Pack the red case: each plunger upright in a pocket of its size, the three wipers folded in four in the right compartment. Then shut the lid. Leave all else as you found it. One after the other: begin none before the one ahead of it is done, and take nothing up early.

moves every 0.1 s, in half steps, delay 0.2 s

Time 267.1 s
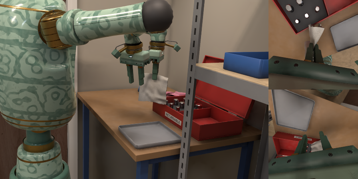C514 R506566530512598516420500560038e514501451 L527568562499600500472500404004e472510609

hold
hold
hold
hold
hold
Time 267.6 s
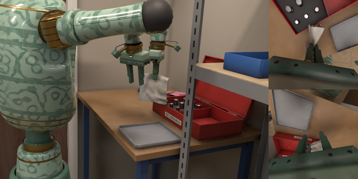C514 R506566530512598516420500560038e514501451 L527568562500600500472500404004e472510608

hold
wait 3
L499498502
B500500499
L496498505 B501499498
L495500507 B501499497
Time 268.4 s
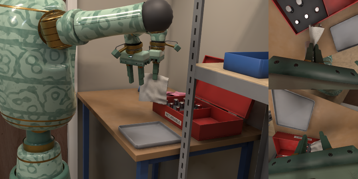C514 R506566530512598516420500560038e514501451 L527568562500600500472500404004e472510608

L494500508500498500500 B501499495
L490498513 B501498493
L489498517500496500500 B502498492
L489500517500496500500 B502498491
L489500521500496500500 B503497490
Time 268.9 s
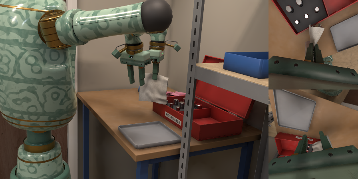C514 R507566527513598516421500561038e514501449 L527568562500600500471500404004e473510610

L486498522500496500500 B503496489
L485498524500494500500 B503496487
L482500527500494500500 B503496485
L480500531499494502500 B504496485
L480498533499494502500e486506538 B504495484
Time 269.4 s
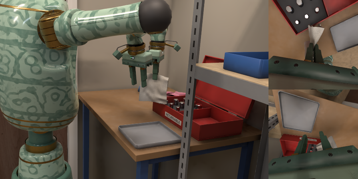C514 R509566522513598516424500565038e512501443 L527568562500600500472500404004e477510614

L481498535500494500500e485508539 B504495482
L478500536502492501500 B505495481
L475500537502492501500 B505494481
L477500540500492500500 B505494480
L476498542500492500500 B505494479
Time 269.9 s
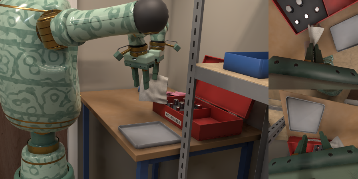C514 R511566514514598515428500569038e510501435 L527568562500600500472500404004e482511618

L475498544500492500500 B505494478
L472498545499492502500 B505494478
L472498545499490502500 B506493477
L472500545502490501500 B506493477
L472500547502492501500 B506493476
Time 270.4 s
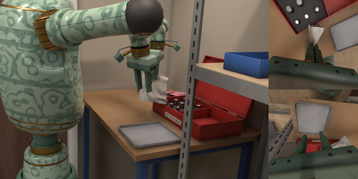C514 R513566503516598514434500575038e505501425 L527568563500600500472500404004e487512623

L471498548500492500500 B506493476
L471498548499490502500 B506493476
L471500548501490503500 B506493475
L472500547502490501500 B506493475
L471498548500490500500 B506493475
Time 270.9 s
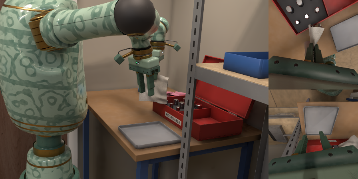C514 R515566491517598512441500581038e500501414 L527568563500600500472500404004e493512626

L470498550500490500500 B506493475
L471498548500490500500 B506493476
L471498548502490501500 B506493476
L472500547501492503500 B505493476
L472500547499492502500 B505493476
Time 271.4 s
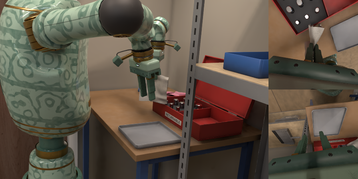C514 R515566479518598510449500586038e493501404 L527567563501600500472500404004e497512628

L472498545500490500500 B506493477
L474498546502490501500 B506493477
L476500542502492501500 B505494478
L476500542500492500500 B505494478
L476498542500492500500 B505494480
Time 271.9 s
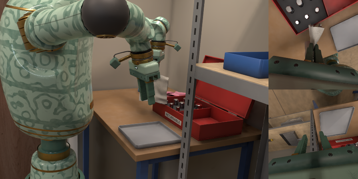C514 R514566467519598509457500590038e486501394 L527568562500600500471500404004e500512629

L477498540500492500500 B505494481
L478500536500492500500 B505495481
L479500534502494501500 B504495482
L480498533501494503500 B504495483
L480498531499494502500 B504496484
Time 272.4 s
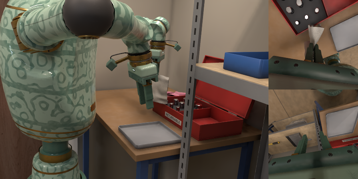C514 R513566457519598507464500593038e479501387 L527568562500600500471500404004e501513630

L484500528500494500500 B503496486
L484500528 B503496487
L485498524502496501500 B503496488
L487498521502494501500 B503497489
L488500519 B503497490
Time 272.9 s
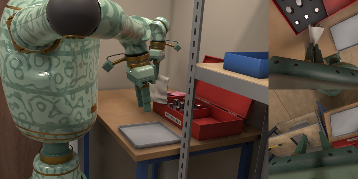C514 R511566450520598506469500595038e473501381 L527568562500600500470500404004e501513629

L490500518500498500500 B502498492
L492498514500498500500 B501498493
L493498512500498500500 B501498494
L495500507500498500500 B501499496
L498500506 B501500497
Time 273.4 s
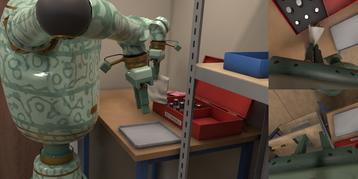C514 R510566446520598506472500596038e469501378 L527568562500600500471500404004e501514629

hold
hold
hold
hold
hold
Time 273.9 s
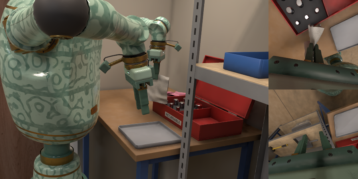C514 R510566446520598505473500596038e468501378 L527568562500600500471500404004e501514629

hold
hold
hold
hold
hold
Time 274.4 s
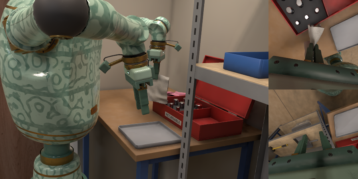C514 R510566445520598505473500596038e468501378 L527568562500600500471500404004e501514629

L503500488500506500500
L506500476500514500500
L512502462500520500500
L516502452500526500500
L518502447498528499500
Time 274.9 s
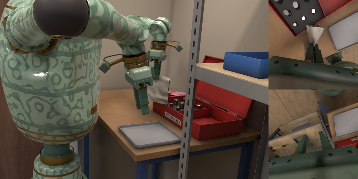C514 R510566446520598505473500596038e468501378 L528568559500600501464500407004e504514627

L516502448498528499500
L516502448500528500500
L516504446500528500500
L516504446498528499500
L517502449498528499500
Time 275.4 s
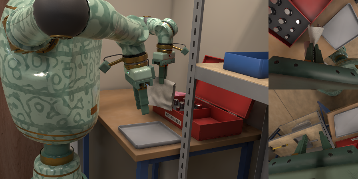C514 R510566446520598505473500596038e468501378 L533569544500600501441500419004e517513616

L517502451498528499500
L517506451498530499500
L519514456500530500500
L520520463500528500500
L520524467498528499500
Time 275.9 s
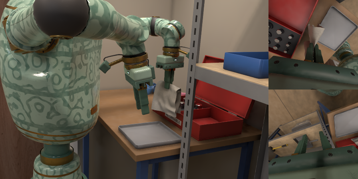C514 R510566445520598505473500596038e468501378 L538570531500600500421500438004e527513603

L520524469498528499500
L515520476499522497500
L512516481499516497500
L506508492500508500500
hold
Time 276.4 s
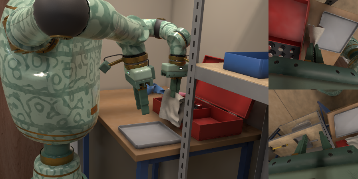C514 R510566445520598505473500596038e468501378 L543576522500600500409500459004e532515594

hold
hold
hold
hold
L506502502
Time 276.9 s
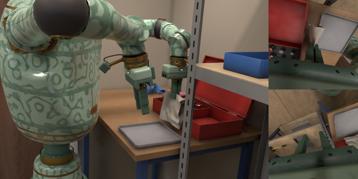C514 R510566445520598505473500596038e468501378 L544577522500600500408500461004e532515592

L513506505
L518512508
L523514512
L527516514
L527516514
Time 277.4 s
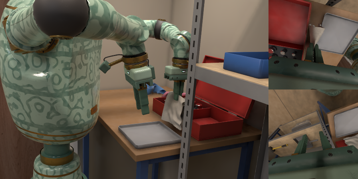C514 R510566445520598505473500596038e468501378 L547579523500600500408500461004e532516593

L528516512498500499500
L528516512
L527516514
L527516514
L528516512
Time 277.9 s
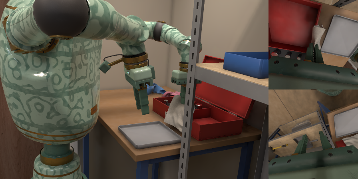C514 R510566445520598505473500596038e468501378 L555584526500600499408499461004e531518594

L528516512
L528518512
L526518511
L526516511
L527516514
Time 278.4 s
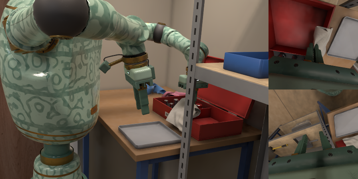C514 R510566445520598505473500596038e468501378 L563589530500600499408499460004e531520594

L527516514
L527516514
L528516512
L528514512
L529512512501500498500
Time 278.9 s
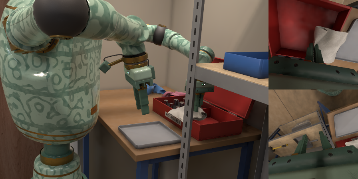C514 R510566445520598505473500596038e468501378 L570593533500600499408499460004e532522592

L529512514
L527514514
L528514512
L526516511
L524518510
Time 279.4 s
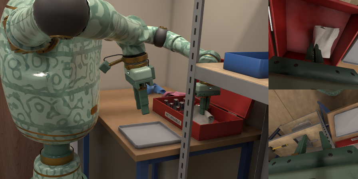C514 R510566445520598505473500596038e468501378 L578597537500600499408500460004e532524590

L524520510
L523522512
L521524511
L522522509
L518518508
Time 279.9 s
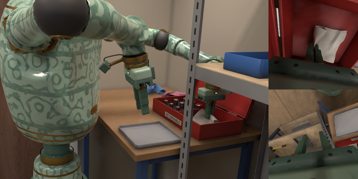C514 R510566445520598505473500596038e468501378 L585603539500600499408500460004e533527586

L511512505
L506504502
L501500503
hold
hold
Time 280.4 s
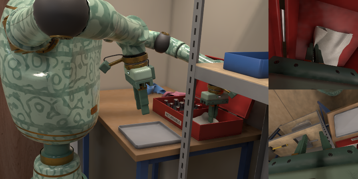C514 R510566445520598505473500596038e468501378 L589607541500600499408500460004e534530583

L507500503500500500516
L513500505500500500530
L513500505
L509498504
L507494503
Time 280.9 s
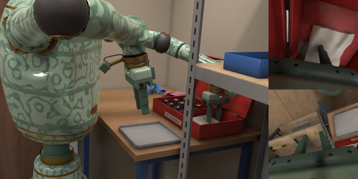C514 R510566445520598505473500596038e468501378 L590607542500600499408500460034e534530582

L507488503
L511480505
L515472506
L517464507
L516460509
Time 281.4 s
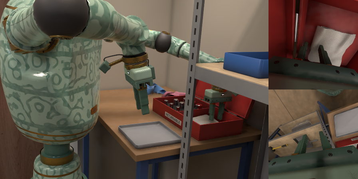C514 R510566445520598505473500596038e468501378 L593604543500600499408500460034e535529581

L510456507
L506450502
L493450497
L481460494
L481480494
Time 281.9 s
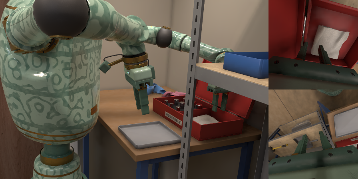C514 R510566445520598505473500596038e468501378 L595593544500600499408500460034e535524581

hold
hold
hold
hold
hold
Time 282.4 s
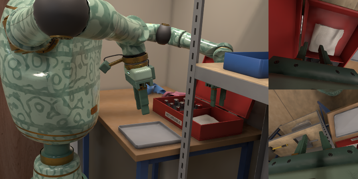C514 R510566445520598505473500596038e468501378 L592589543500600499408500460034e535521585

L499498497
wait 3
L486492512500494500506
L471484522500490500500
L456474538500484500500
L445468548502478501500
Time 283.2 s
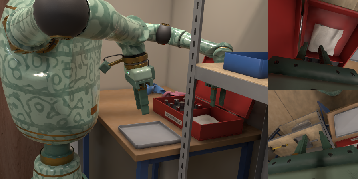C514 R510566445520598505473500596038e468501378 L591589543500600499409500459034e534520586

L442470554502476501500
L445478559499474502500
L453486565499472502500
L456492568499470502500
L457496571499468502500
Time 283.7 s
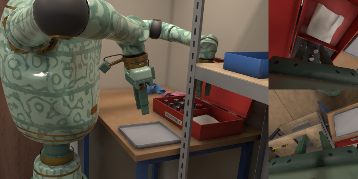C514 R510566445520598506473500596038e468501378 L578582556501600500418501442040e526516604

L457498571501468503500
L460498570502470501500
L460496570500470500500
L460496570500470500500
L460498570502470501500
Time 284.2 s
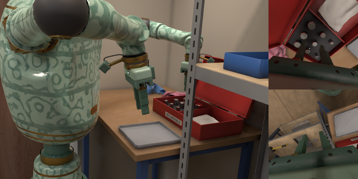C514 R510566445520598506473500596038e468501378 L567581574500600500438500421040e512516620

L460498570501470503500
L462498569499470502500
L466504570500470500500
L469510574502470501500
L473516575502470501500
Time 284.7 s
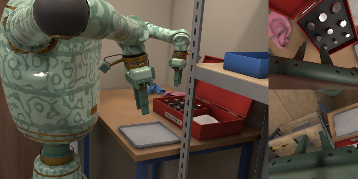C514 R510566445520598506473500596038e468501378 L556580593500600500464500407040e495516632

L479520576500470500500
L481524577500470500500
L480526578500470500500
L482524579502470501500
L483522575502472501500
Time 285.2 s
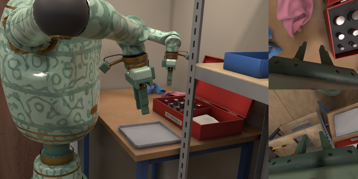C514 R510566445520598505473500596038e468501378 L549585614500600500491500400040e482516637

L485520561501476498500
L489514545501482498500
L494506524
hold
hold
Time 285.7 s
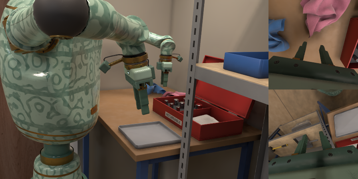C514 R510566446520598505473500596038e468501378 L545591632500600500515500401040e476516638

hold
hold
Re501500498 L497502501502498494496e486508503
L497506503503498488500
L494510504502498479500
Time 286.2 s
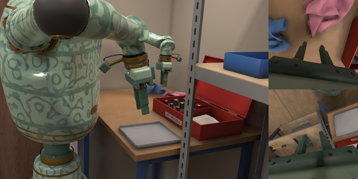C514 R510566446520598505473500596038e468501378 L545591632501600500516500401039e476516639

L492512503505498472500
L492514503506496470500
L493512501506496470500
L492512503504496469500e445510503
L492512503504498471500e448514500
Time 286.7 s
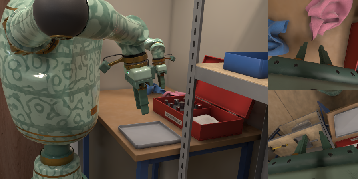C514 R510566446520598505473500596038e468501378 L543595633522597505519501402036e466517640

L492512503506498470500e453516498
L492514503505496472500
L499514502505496474500
L505520504505498478500
L511524505503498484500
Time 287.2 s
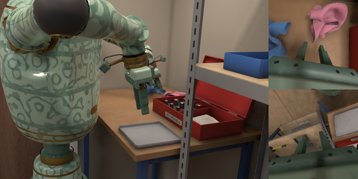C514 R510566445520598505473500596038e468500378 L542598634547587511523500403036e452520640

L516528504502498486500
L518530503503498488500
L517530505505496489500
L515524506502498490500
L511516505501498492500
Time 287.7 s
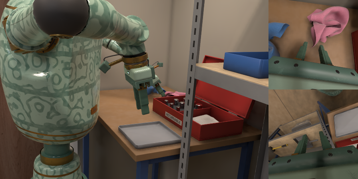C514 R510566445520598505473500596038e468500378 L546606635559580515525500403036e451526639

hold
L500502500
hold
hold
L500498500500500500464
hold
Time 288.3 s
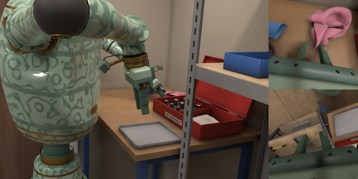C514 R510566445520598505473500596038e468500378 L548609636562577517527500404036e453530638

hold
hold
hold
hold
L498488499500502506500
L496472498499504513500
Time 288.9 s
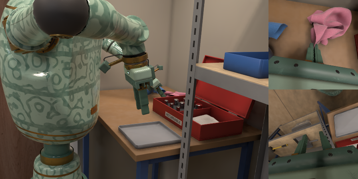C514 R510566446520598505473500596038e468500378 L548609636562577517527500404002e453530638

L496456494496506520500
L495446491494508526500
L496440490495510528500
L493438491495510528500e513474501
L492438488495514526500e506484500
